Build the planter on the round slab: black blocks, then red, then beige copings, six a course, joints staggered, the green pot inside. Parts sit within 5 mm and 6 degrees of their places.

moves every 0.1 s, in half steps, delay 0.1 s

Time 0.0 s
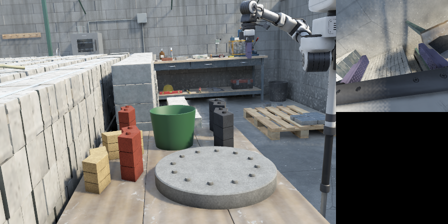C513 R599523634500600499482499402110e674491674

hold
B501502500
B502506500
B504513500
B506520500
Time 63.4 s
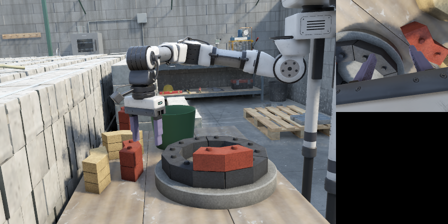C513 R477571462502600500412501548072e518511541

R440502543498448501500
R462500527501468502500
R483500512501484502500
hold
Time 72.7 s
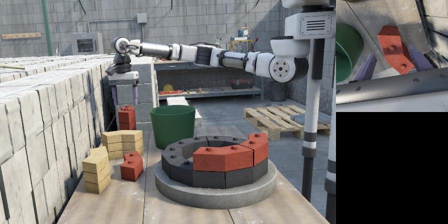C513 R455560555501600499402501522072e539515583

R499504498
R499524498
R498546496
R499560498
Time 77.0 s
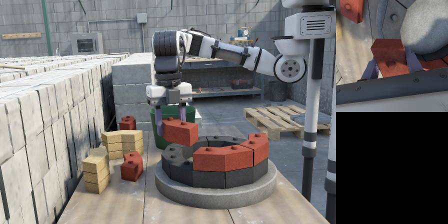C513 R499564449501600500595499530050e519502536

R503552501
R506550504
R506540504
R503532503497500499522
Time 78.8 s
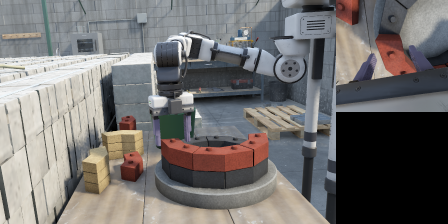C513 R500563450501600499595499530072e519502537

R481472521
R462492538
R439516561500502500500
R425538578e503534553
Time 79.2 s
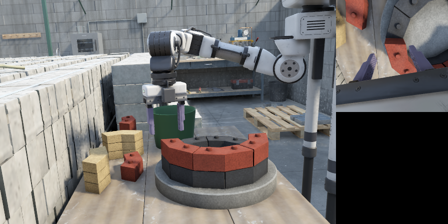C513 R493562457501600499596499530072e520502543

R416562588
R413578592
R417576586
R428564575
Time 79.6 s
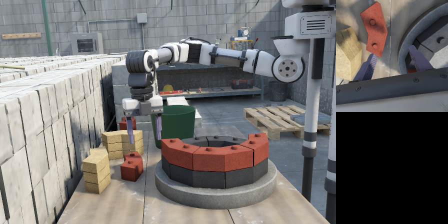C513 R475576476502600499596499529072e521512553

R449542553
R467522534
R485506515503500501500
hold
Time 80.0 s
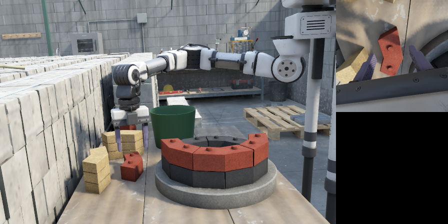C513 R468582484501600499596499529072e521515555

hold
hold
R500524500
R500548500500502500500
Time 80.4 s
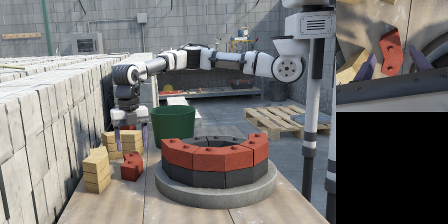C513 R468584484501600500596499529072e521516555

R497562499
R497562499500500500465
R500546500
R501528502
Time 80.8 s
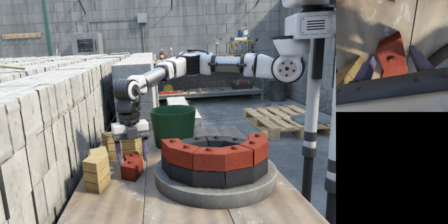C513 R467596484501600500596499529072e520522554

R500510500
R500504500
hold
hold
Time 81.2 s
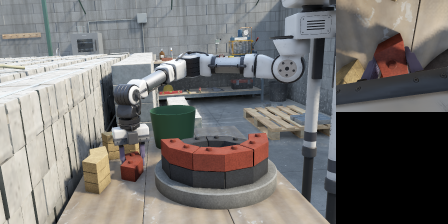C513 R467597484501600500596499529050e520522554

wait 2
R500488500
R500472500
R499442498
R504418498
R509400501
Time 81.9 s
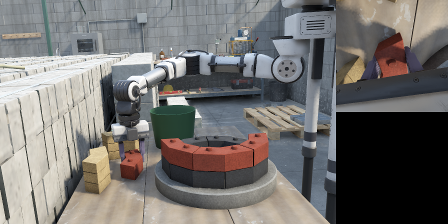C513 R467589484501600500596499529051e521517554

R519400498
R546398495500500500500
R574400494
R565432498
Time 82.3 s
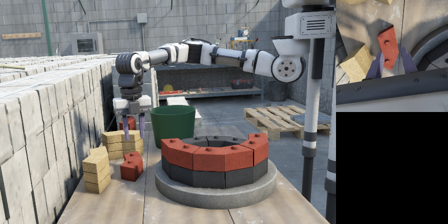C513 R474568483501600500596500529037e525505558

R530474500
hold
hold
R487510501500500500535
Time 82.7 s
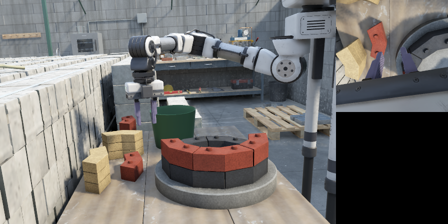C513 R480562483501600500596499529037e526503560

R470522502
R449544502500502500500
R439562505
R451572504500502500500
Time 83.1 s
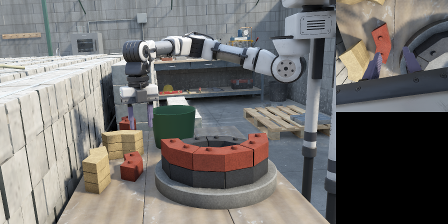C513 R471570484501600500596499528068e523508556

R472570501
R487554501500500500500
R496534500
R498514501
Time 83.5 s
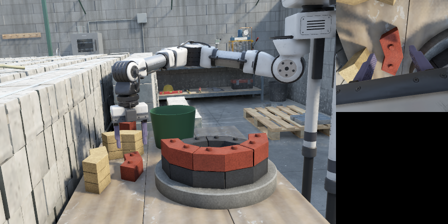C513 R467581484502600500596499528072e521514554

hold
hold
R502500499
R500504500
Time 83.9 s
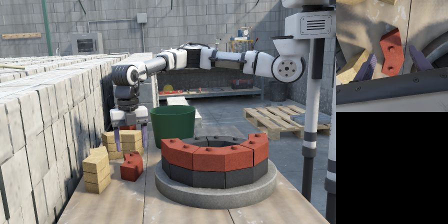C513 R467583484501600500596499528072e521514554

R500524500
R500546500
R500560500
R500560500501500502465
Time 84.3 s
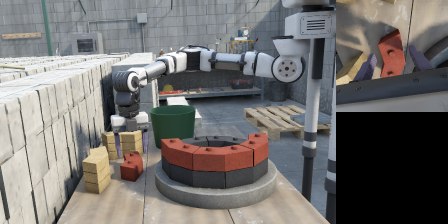C513 R467592484501600500596499528072e521518554

R500546500
R500528500
hold
hold
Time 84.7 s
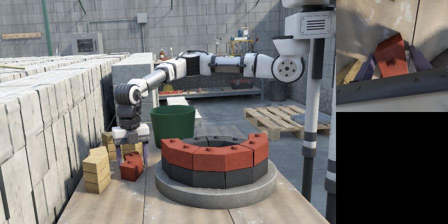C513 R467597484501600500596499528057e520521554

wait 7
R498498501
hold
hold
R500486500
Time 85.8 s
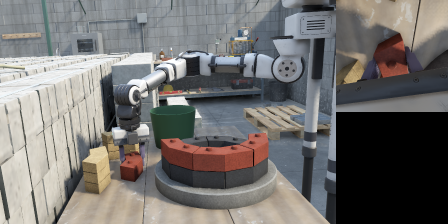C513 R467597484501600500596499528050e520521554

R500470500
R502442499
R504416498
R508398499
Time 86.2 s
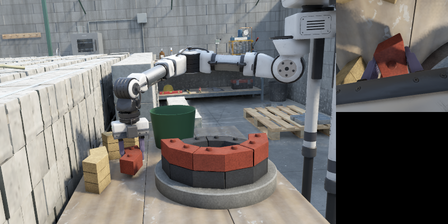C513 R467587484501600501596499528050e521516554

R519392498497500499500
R546392495
R574394494e526446530
R601406491e531450537
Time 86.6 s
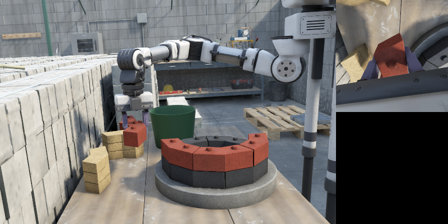C513 R476566483501600500596499528050e525504558

R617424493
R628450493499494498500
R630474494499486498500
R632490493497472499500
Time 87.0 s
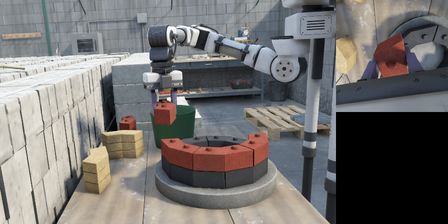C513 R501554482500600500595500532050e532495566

R635498494497458497500e516502528
R640506496499448498500e509510520
R641514498499446498500e504514514
R633524499499456498500
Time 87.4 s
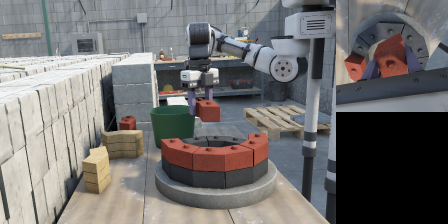C513 R530556481500600500579500562050e535496570

R620530501498468496500
R590522501498482496500
R556508500497492497500
R528500499
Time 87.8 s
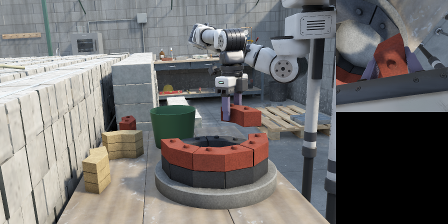C513 R550560481501600500568500573050e534496569

hold
hold
hold
hold
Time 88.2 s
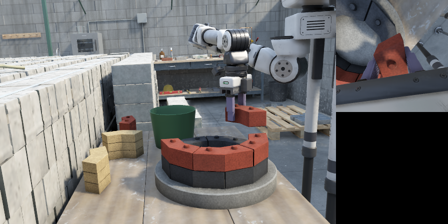C513 R550561481501600499568499573050e534496569

hold
R501496497
hold
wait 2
R502518499e493516499
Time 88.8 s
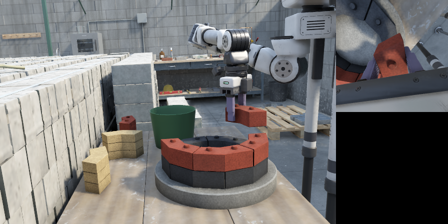C513 R550561481502600499568499573050e534496569

R502540499
R497552497
R493548494
R494540496
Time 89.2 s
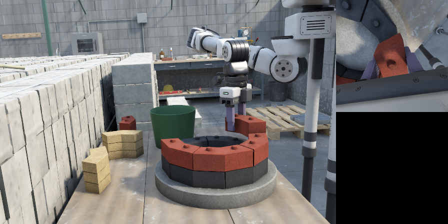C513 R549572480502600500568499573050e531500568

R497532497500500500522
R499520498
R500512500
hold
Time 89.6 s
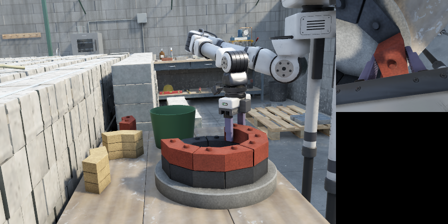C513 R549576480501600500568499573071e530502566

hold
R500500500
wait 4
R500488500
R500472500
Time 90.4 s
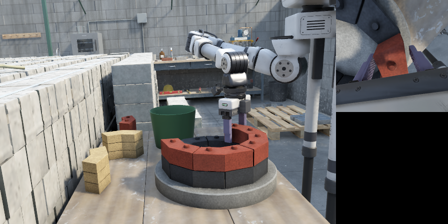C513 R549576480502600499568499573072e530502567

R502450499
R502436499
R498440501
R492456501e508492508
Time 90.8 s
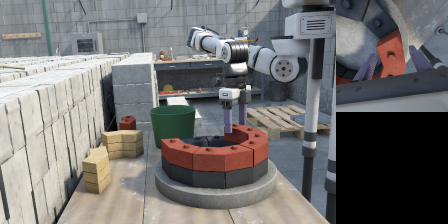C513 R549565480501600499568499573072e533497568

R472478510499502498500
R444492522499506498500
R407500542500510500500
R377500559501512502500
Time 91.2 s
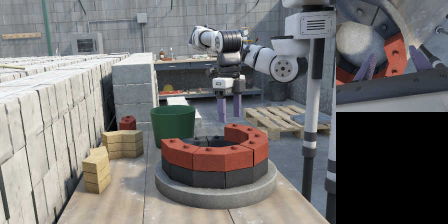C513 R541561483502600499570499571072e536499575

R363500576501514502500e535530557
R361502586500516500500
R365502595500516500500
R372502601501516502500
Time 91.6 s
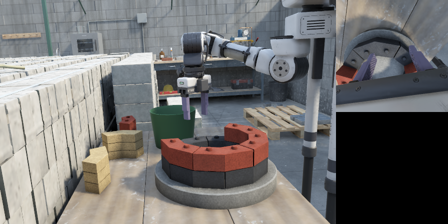C513 R513561499503600498577499564072e544505585

R379500604503514503500
R386500604503514501500
R395500604501516502500e507516510
R403500603501516502500
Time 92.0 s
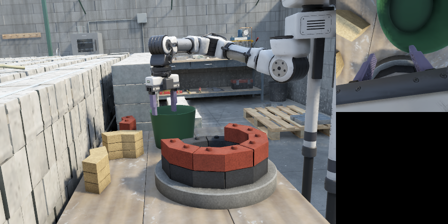C513 R486561524502600499584499554072e547507589

R409500602501514502500
R416500599501514502500
R426506595501516502500
R431512593501516502500
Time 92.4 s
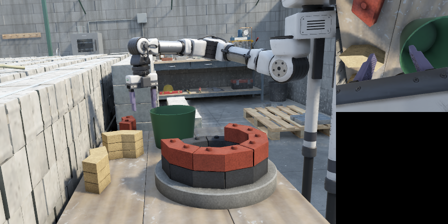C513 R471562542502600498589499546072e546509589

R436528589503516501500
R442542584503514501500
R454542574501514502500
R462532564501512502500
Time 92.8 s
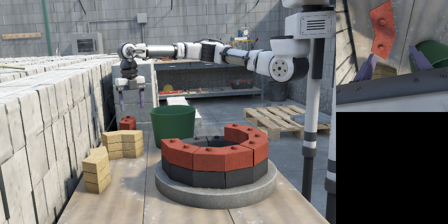C513 R458569563502600498594499534072e543514587

R473518544501510502500
R483506527
hold
hold
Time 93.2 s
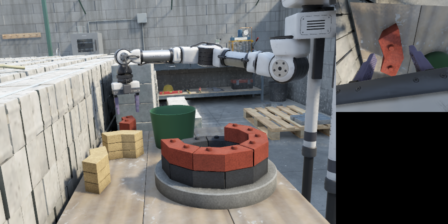C513 R454571570501600498595499530072e542515586

R500500500
hold
hold
hold
R500524500503502501500
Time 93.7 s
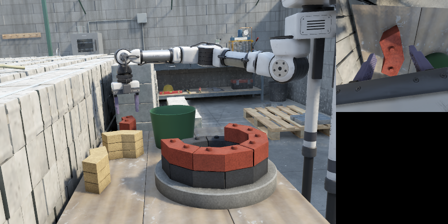C513 R454572570501600499595499530072e542515586

R500548500
R500562500
R499560503500500500465
R500546500
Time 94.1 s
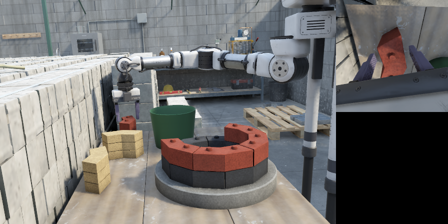C513 R454583570501600500596499529072e542521587

R500528500
R500512500
hold
R500500500
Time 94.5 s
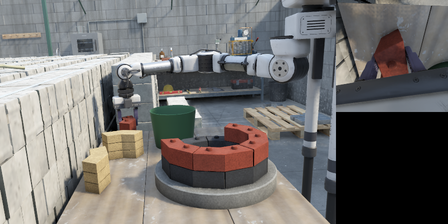C513 R454586570501600500596499529050e542522587

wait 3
R500488500
R500472500
R501442497
R506416493
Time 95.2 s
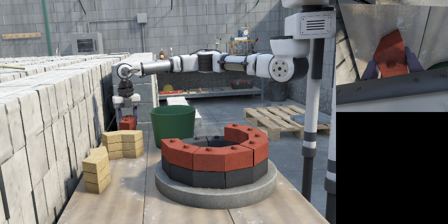C513 R454583570501600500596499529050e542520587

R517398479
R532400462498498501500
R553418436498490501500e528468519
R569444413497480499500e528474519
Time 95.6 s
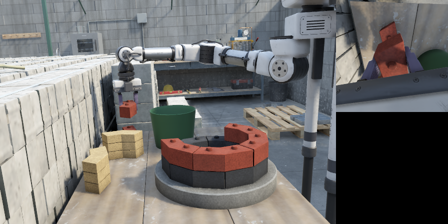C513 R458564564500600500595500531050e546510589

R581470400497468499500e525482518
R584486396499456498500
R586496396499446498500
R586498396497440497500
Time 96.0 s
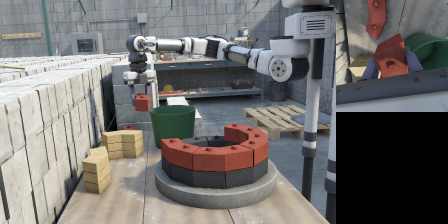C513 R475559544500600501584500554050e550507592

R585498394497434497500
R587496393497428499500
R587498393497424499500
R587498393498424496500
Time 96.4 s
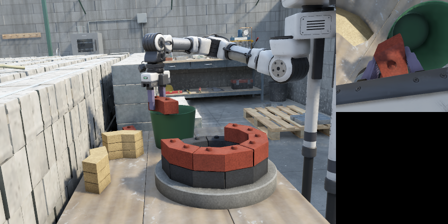C513 R493559522500600500549500587050e549507590

R585498394498424496500e459510465
R585498394499426498500e452516460
R579504401497432499500e452514453
R571508413498442496500
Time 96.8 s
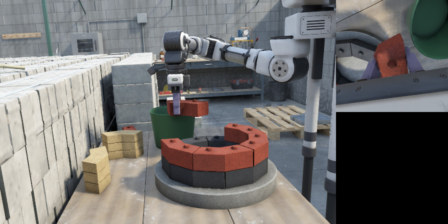C513 R512559498500600500491500600050e539509582

R553508436498460496500
R535502459499476498500
R515498480499488498500
hold
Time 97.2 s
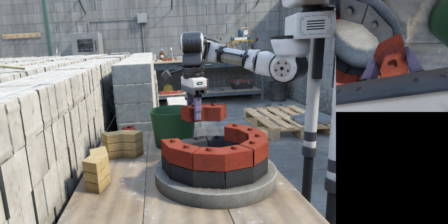C513 R520561488501600500470500596050e534509576

hold
hold
hold
R502496499
R502508499
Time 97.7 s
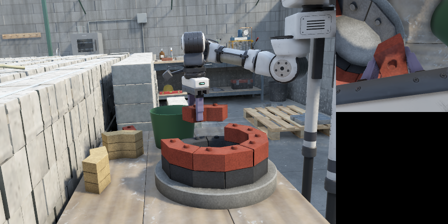C513 R519561488501600500470500596050e534510576

R504528500
R504544498
R502550495
R501544491498500496500
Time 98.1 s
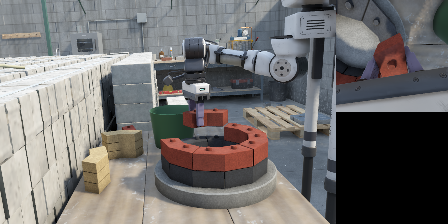C513 R520569487501600500470500596050e533513576

R501534493
R501526497500500500522
R502518499
R500508500
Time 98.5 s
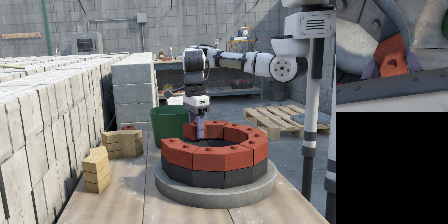C513 R520576486501600500470501596051e532516575

hold
R500502500
hold
hold
hold
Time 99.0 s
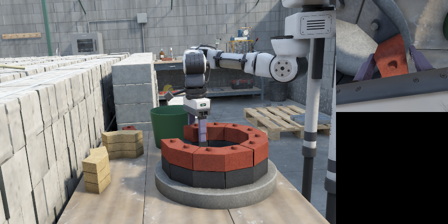C513 R520576486502600500470501596072e532517575

hold
R500490500
R500476500
R500452500
R500436500
R500434500
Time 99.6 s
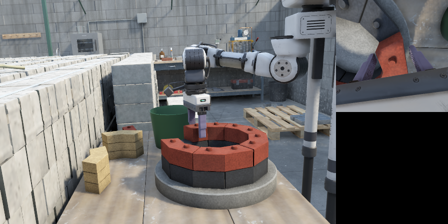C513 R520569486501600500470501596072e533512575

R495444504500498500500e504480500
R482464519500492500500e509496511
R466482537500484500500
R444496557500470500500
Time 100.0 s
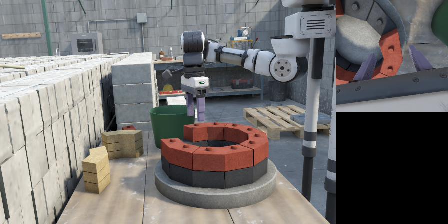C513 R516559490501600500465501594072e535510577

R425500574500460500500
R415502585500454500500
R412500590500450500500e531498532
R412500590501446502500e529488527
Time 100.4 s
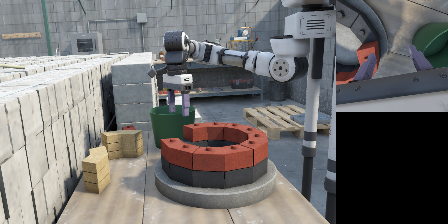C513 R500559507502600499437502578072e541514585

R412500590501446502500
R412500590501448502500
R410502589501452502500
R410502589501456502500
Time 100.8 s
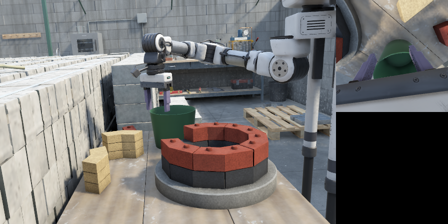C513 R481559526501600499413501550072e544515588

R412504588500460500500
R412516588501466502500
R415534585501474502500
R425556574501482502500
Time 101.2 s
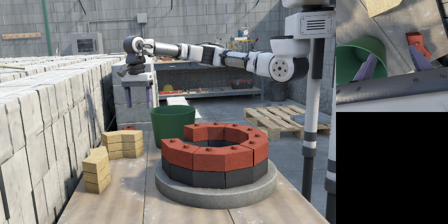C513 R466562543501600499404501529072e542517586

R440574558501490502500
R460578534
R479572518
R491552504
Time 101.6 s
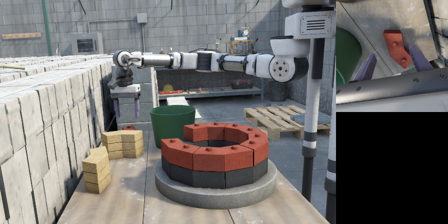C513 R455576554501600499403501523072e539524584

R496532500
R499514498
hold
hold
